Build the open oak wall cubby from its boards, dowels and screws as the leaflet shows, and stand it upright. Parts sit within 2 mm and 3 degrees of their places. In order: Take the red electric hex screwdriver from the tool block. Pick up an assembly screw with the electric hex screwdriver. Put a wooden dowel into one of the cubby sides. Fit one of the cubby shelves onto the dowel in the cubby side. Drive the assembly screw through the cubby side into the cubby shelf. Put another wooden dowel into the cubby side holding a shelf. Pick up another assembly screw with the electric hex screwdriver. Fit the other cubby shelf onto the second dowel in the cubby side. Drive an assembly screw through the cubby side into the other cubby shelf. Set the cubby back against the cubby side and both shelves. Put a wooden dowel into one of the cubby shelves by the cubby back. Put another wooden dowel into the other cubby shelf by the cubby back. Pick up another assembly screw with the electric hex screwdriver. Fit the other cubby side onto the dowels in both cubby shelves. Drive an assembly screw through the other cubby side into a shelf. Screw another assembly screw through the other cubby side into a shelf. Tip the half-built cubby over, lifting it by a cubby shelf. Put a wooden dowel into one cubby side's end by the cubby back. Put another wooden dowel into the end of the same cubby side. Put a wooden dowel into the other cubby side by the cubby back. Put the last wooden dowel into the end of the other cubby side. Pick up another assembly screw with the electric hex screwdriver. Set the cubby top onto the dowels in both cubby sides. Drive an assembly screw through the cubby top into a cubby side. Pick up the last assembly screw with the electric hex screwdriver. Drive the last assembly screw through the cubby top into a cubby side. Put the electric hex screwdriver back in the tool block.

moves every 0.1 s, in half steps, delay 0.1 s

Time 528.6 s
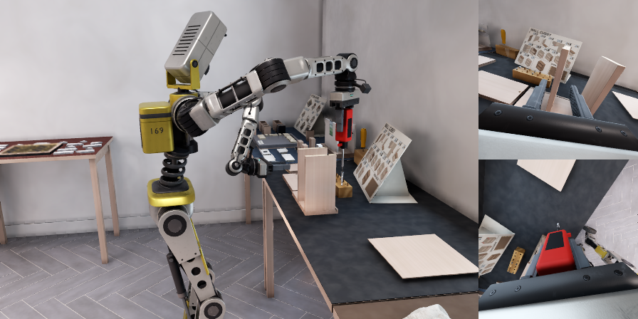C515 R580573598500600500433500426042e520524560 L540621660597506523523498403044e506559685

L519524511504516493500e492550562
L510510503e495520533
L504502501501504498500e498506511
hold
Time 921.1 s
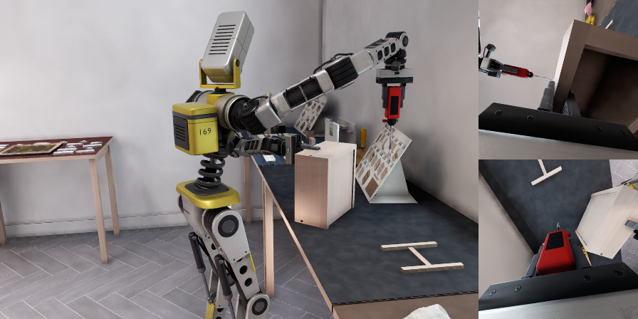C515 R623557617500600500400500505042e570524572 L566599630581500442500600500016e485613723

R439454574502486501500
R436456574500488500500e486468538
R438456576500490500500e478458544
R438460576500492500500e474458549
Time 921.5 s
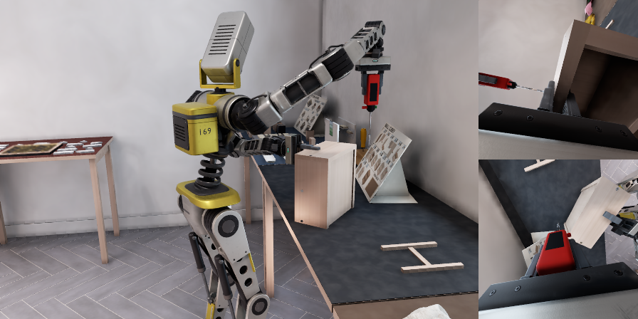C515 R610547633500600500400500494042e568517580 L566599630581500442500600500016e485613723

R436466577500494500500e477468549
R438480576e479476548
R443494570e478476541
R457510550e483484525
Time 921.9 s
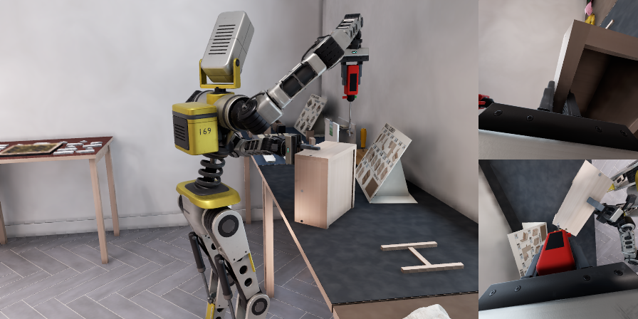C515 R596540651500600500401500489042e563510591 L566599630581500442500600500016e485613723

R475520529e494496510
R491514511
R497504503
hold
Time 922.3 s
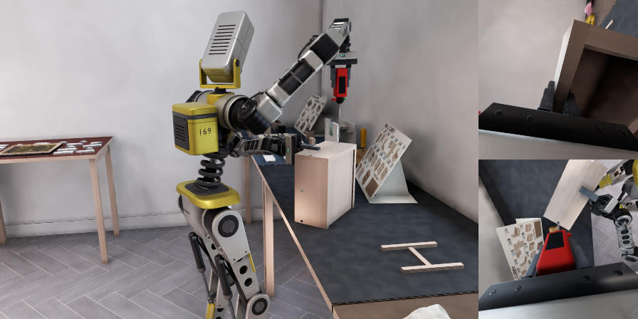C515 R589544658500600500401500489042e561508595 L566599630581500442500600500016e485613723

hold
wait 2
R500496497
hold
hold
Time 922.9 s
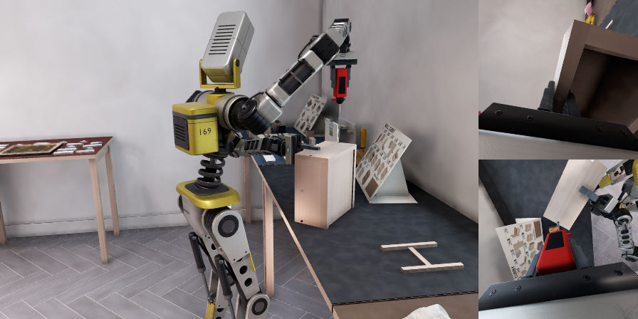C515 R589544658500600500401500489042e561508595 L566599630581500442500600500016e485613723

hold
R500508500
R500516503
R499520502
R499520502
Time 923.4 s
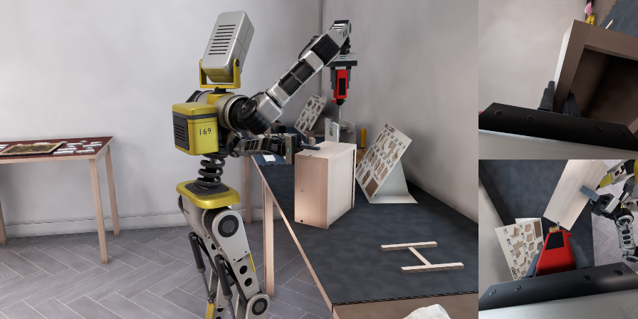C515 R589545658500600500401500489042e562508594 L566599630581500442500600500016e485613723

R500518500
R500514500
R500508500
hold
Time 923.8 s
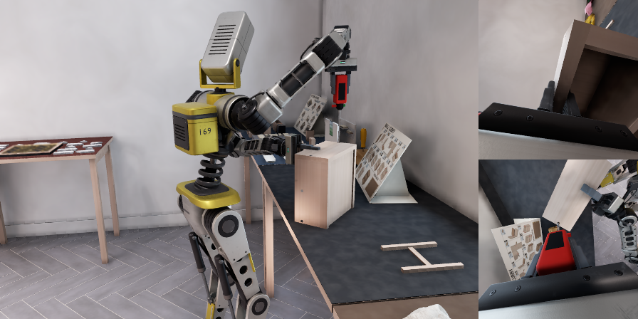C515 R589550659500600500401500489042e563510593 L566599630581500442500600500016e485613723

hold
R498496499
hold
hold
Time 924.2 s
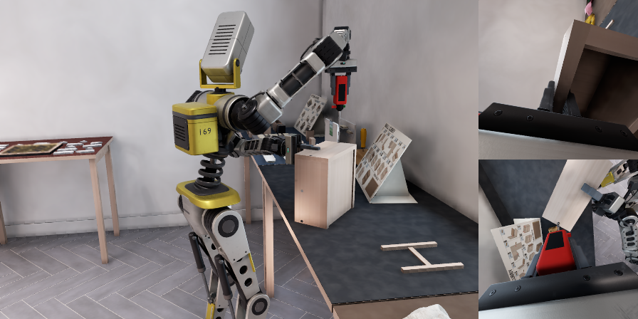C515 R589550659500600500401500489042e563510593 L566599630581500442500600500016e485613723

R498504499
R500510500
R500512500
R500510500
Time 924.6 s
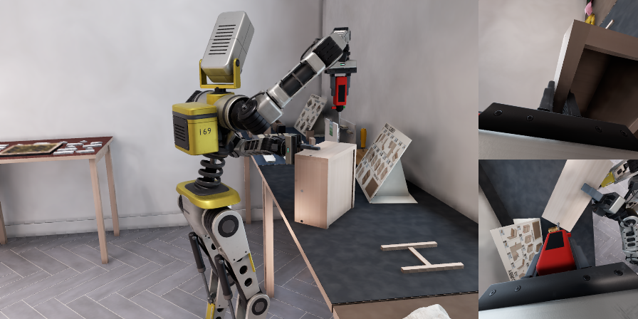C515 R589552659500600500401500489042e563510593 L566599630581500442500600500016e485613723

hold
R498500499
R498498499
hold
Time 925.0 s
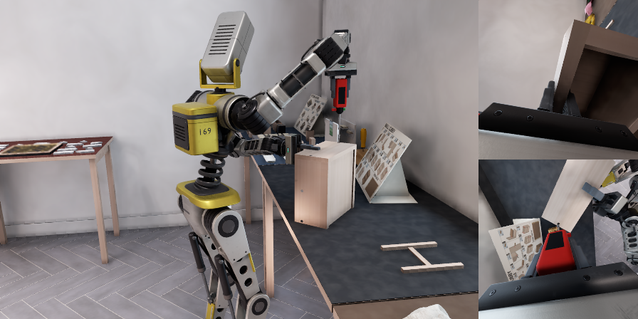C515 R589553659500600500401500489042e564511592 L566599630581500442500600500016e485613723

hold
R500504500
R500510500
R500514500
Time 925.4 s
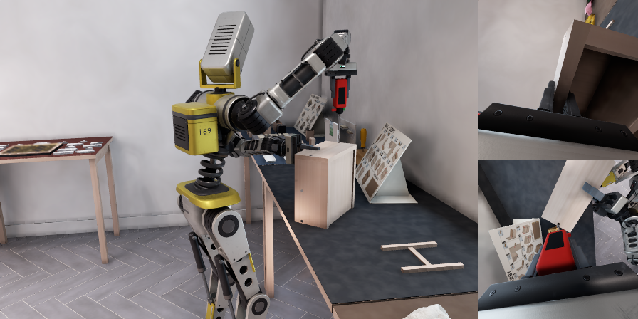C515 R589554659500600500401500489042e564511592 L566599630581500442500600500016e485613723

R500518500
R501520498
R501522498502500501500
R503522500
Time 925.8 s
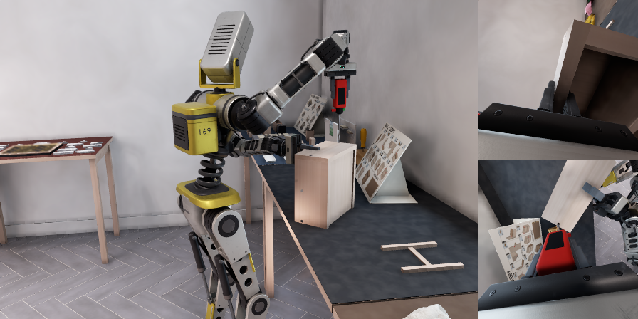C515 R589554659501600500401501489042e564511592 L566599630581500442500600500016e485613723

R502524501
hold
hold
R503522503
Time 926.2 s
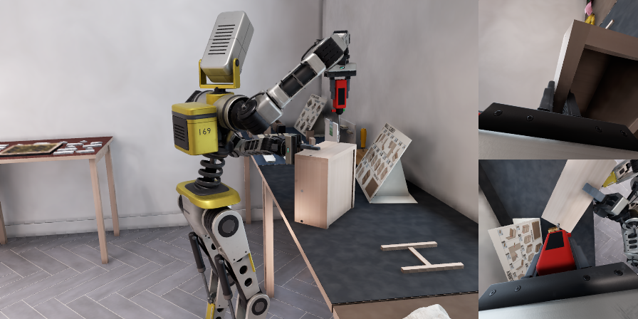C515 R589554658501600501401501488042e564511591 L566599630581500442500600500016e485613723

R503522503
hold
R503522503
R503522503
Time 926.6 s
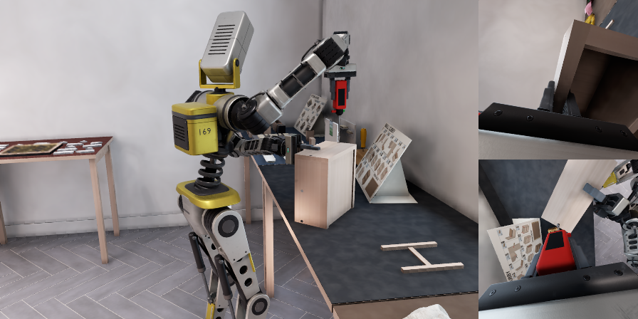C515 R589555658501600500401501488042e564511591 L566599630581500442500600500016e485613723

R503522503
hold
R503522503
hold
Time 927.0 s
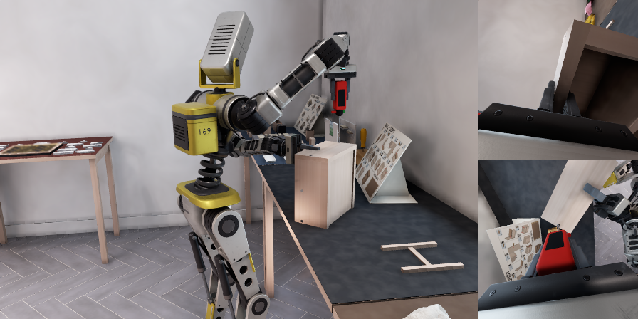C515 R589555658501600500401501487042e564511591 L566599630581500442500600500016e485613723

hold
R503520503
R502520501
R502520501
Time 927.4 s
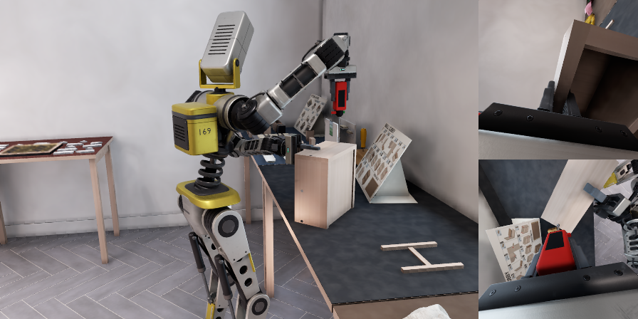C515 R589556658501600500401501487042e564512591 L566599630581500442500600500016e485613723

R503520503
R503520503
R503520503
R503520503
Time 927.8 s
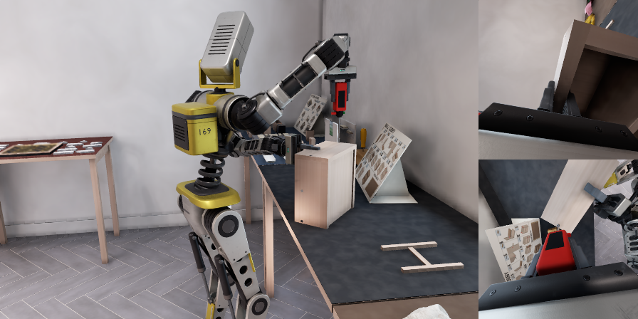C515 R589557658501600500401501487042e565512591 L566599630581500442500600500016e485613723

R503522503
hold
hold
R502522501
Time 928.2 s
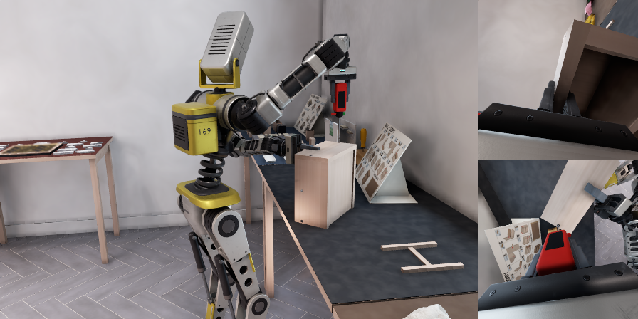C515 R589557658501600500401501486042e565512591 L566599630581500442500600500016e485613723

hold
R503522503
hold
hold
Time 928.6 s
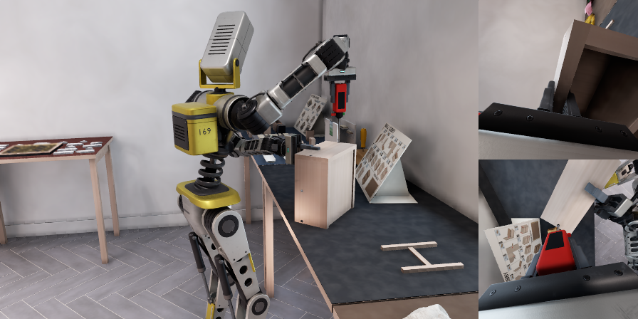C515 R589558658501600500401501486042e565512591 L566599630581500442500600500016e485613723

R503522503
hold
R503522503
R503522503
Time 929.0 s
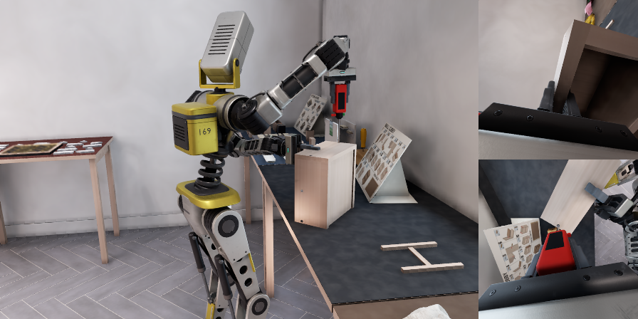C515 R589558658501600500401501486042e565512591 L566599630581500442500600500016e485613723

R503522503
R503522503
R503522503
R503522503
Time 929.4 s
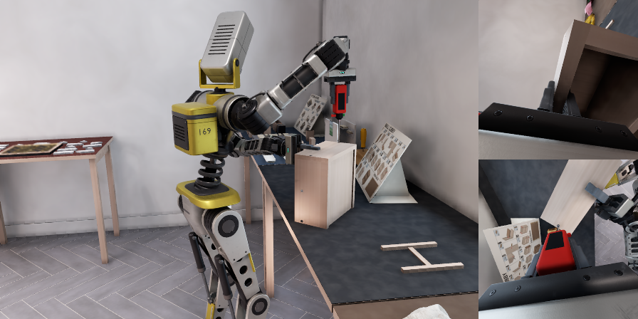C515 R589559658501600500401501486042e565512591 L566599630581500442500600500016e485613723

R503524503
hold
hold
R503522503
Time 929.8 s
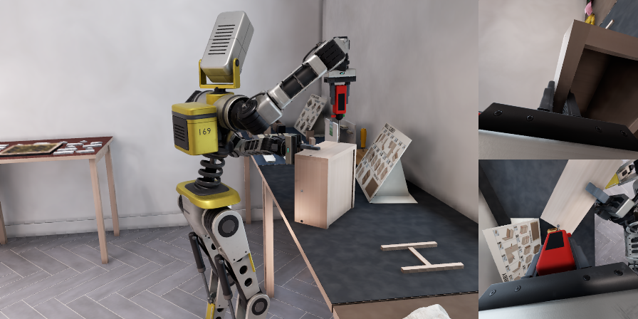C515 R589559658501600500401501485042e565512591 L566599630581500442500600500016e485613723

R503524503
hold
hold
R503522503
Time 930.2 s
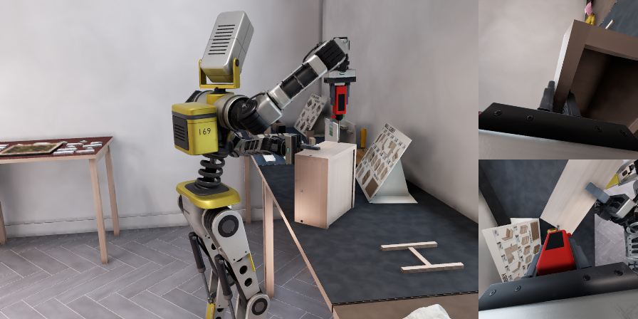C515 R589560658501600500401501485042e565513591 L566599630581500442500600500016e485613723

R503524503
hold
hold
hold
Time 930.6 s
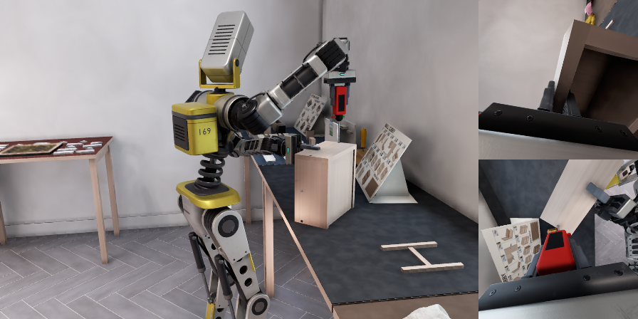C515 R589560658501600500401501485042e565513591 L566599630581500442500600500016e485613723

R503522503
R502522501
R503522503
R503522503
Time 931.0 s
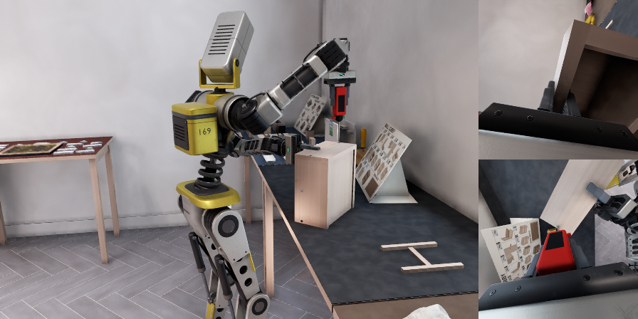C515 R589561658501600500401501485042e566513591 L566599630581500442500600500016e485613723

R503522503
R503522503
R503522503
R503524503
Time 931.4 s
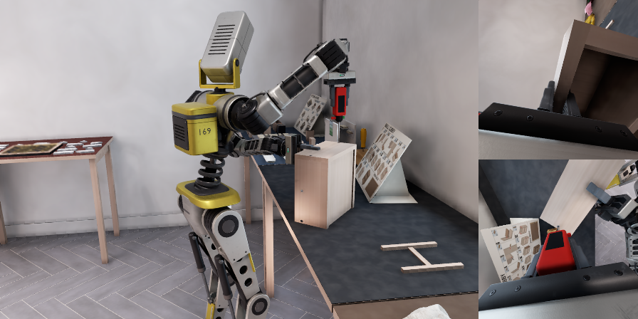C515 R589561658501600500401501485042e566513591 L566599630581500442500600500016e485613723

L500498500
hold
R504524501
hold
hold
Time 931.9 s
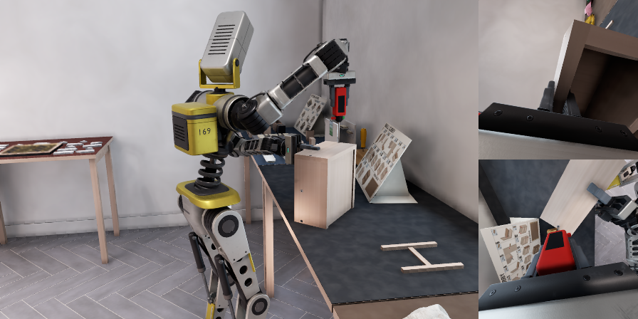C515 R589561658501600500401501484042e566513590 L565599630581500441500600500016e485613723

hold
R502502501502506501500
R500478500500500500500
R498450499
R497430497
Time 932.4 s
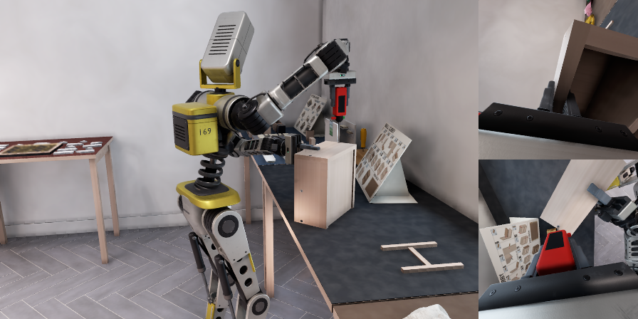C515 R589561658500600500401500483042e565513590 L566599630581500441500600500016e485613723

R498444499501500498500
R500462500
R500478500
hold
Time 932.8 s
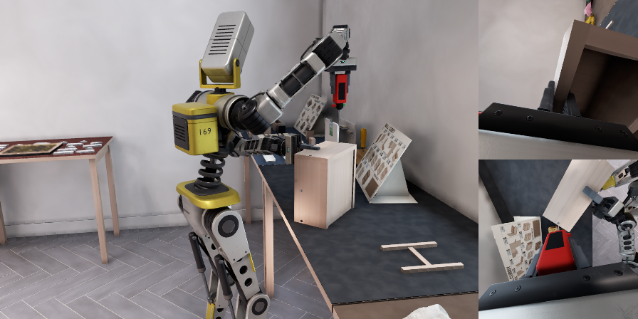C515 R589548658501600500401501484042e563510592 L566599630581500441500600500016e485613723

hold
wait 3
R499500502
hold
hold
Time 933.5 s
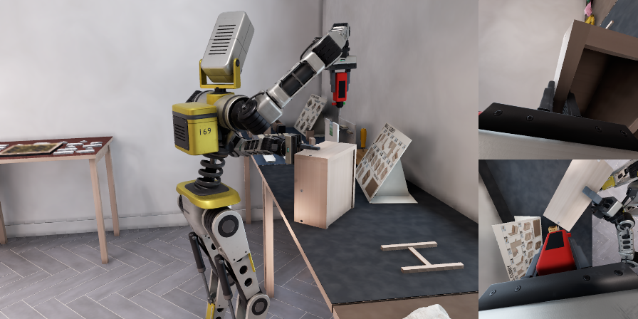C515 R589548658501600500401501484042e563509593 L566599630581500441500600500016e485612723

R498500499
hold
L500498500498498499528
hold
